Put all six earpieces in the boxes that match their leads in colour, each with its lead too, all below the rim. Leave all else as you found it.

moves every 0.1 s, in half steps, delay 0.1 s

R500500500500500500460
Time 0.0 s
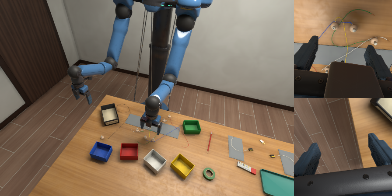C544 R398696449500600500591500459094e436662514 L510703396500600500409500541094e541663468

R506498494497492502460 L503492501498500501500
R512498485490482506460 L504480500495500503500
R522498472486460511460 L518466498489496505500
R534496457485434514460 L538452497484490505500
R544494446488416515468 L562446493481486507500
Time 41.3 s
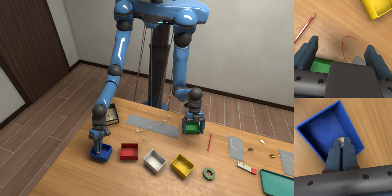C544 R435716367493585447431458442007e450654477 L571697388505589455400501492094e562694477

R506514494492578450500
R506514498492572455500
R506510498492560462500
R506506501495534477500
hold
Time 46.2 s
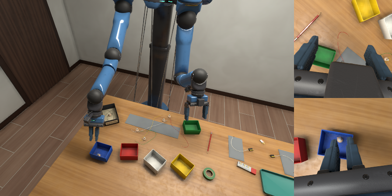C544 R432689372492587452401490497017e448629480 L567671396503591458405489470087e561667486

R445498578538510492500 L460540585512422537460
R448498571535510492500 L458542586514420536463
R458498560532510494500 L461542587513418535500
R471500544523506495500 L462544586515418531500
R482498528514504496500 L461548584518418529500
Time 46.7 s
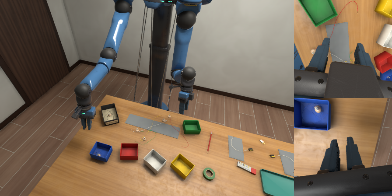C544 R419689390495598480400496504017e441626479 L556682420500595469460471413037e559671507

R491500515509502499500 L462554581521418525500
L464560578522418519500
R502498499500500500500 L471566562523422514500
L479568545523430509500
L487554525518450505500
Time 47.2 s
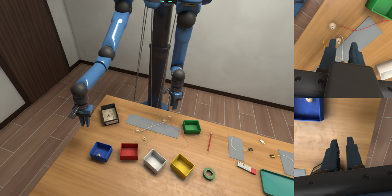C544 R417689393496599485400497505017e440625479 L546699440499599488536489407028e561671520

L497534509511472502500
L499516503506488501500
L500504500
L500500500500500500500
hold
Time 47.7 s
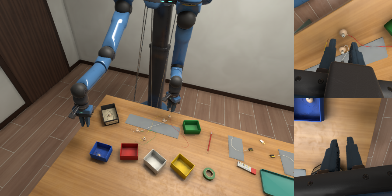C544 R417689393496599485400497505017e440625479 L545706442499600495554496416028e561671520

hold
L499506498
L499516498
L498530497
L496542498
L496548498
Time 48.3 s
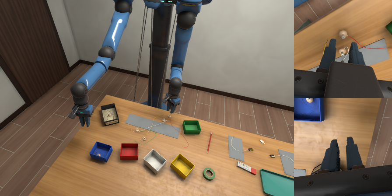C544 R417689393496599485400497505017e440625479 L545711441499600495554496416028e561671521

L499546498
L501534497
L502520499
L500508500
hold
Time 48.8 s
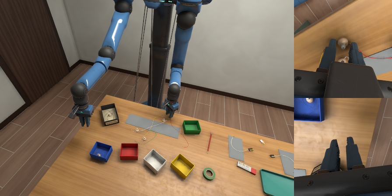C544 R417689393496599485400497505017e440625479 L545721441499600495554496416028e561670522

hold
L500500500
L500500500500500500478
hold
hold
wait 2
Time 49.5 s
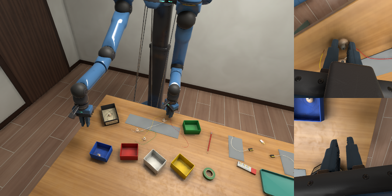C544 R417689393496599485400497505017e440625479 L545721441499600495554496416008e561670522

hold
L500498500497500499500
L500490500491500501497
L500478500485502503500
L502464496483504504500
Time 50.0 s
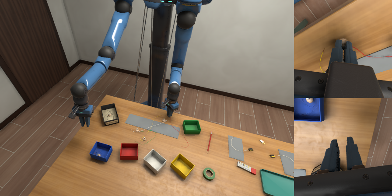C544 R417689393496599485400497505017e440625479 L545718440498599489553491416008e562670525

L502452492483504504500
L497440476483506504500
L489432460484508501500
L480424451484512501500
L471418447482516502500
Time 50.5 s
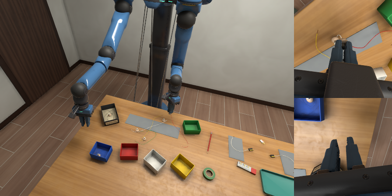C544 R417689393496599485400497505017e440625479 L542701433495596473547479414007e562670522

L461412447484518501500
L453408445484520501500
L443408441484522501500
L436408441484524501500
L429410441484524501500
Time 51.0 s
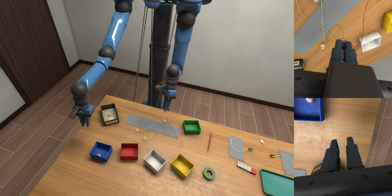C544 R417689393496599485400497505017e440625479 L528676417487591460530465411007e556670501

L426412440484524501500
L422418441486524500500
L421424444487522501500
L424430444488520500500
L427438445490518499500
